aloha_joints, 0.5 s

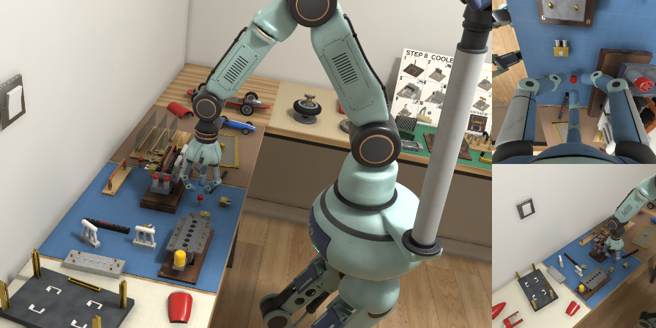R joints 18 22 122 6 28 25, 367 -128 81, 1 0 -100, 67 -74 0, 26, tips 0 -21 147, 18 11 146, -18 11 146. Torso joints 270. Base. Camera 589 962 851, -25 -81 -52, -97 21 14
[0.320, 0.382, 2.136, 0.097, 0.485, 0.431, 0.19, 0.000, -0.021, 0.147, 0.018, 0.011, 0.146, -0.018, 0.011, 0.146, 0.270, 0.000, 0.000, 0.000]

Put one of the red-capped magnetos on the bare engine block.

[0.371, 0.446, 2.140, 0.124, 0.417, 0.245, 0.19, 0.000, -0.021, 0.147, 0.018, 0.011, 0.147, -0.018, 0.011, 0.147, 0.270, 0.000, 0.000, 0.000]
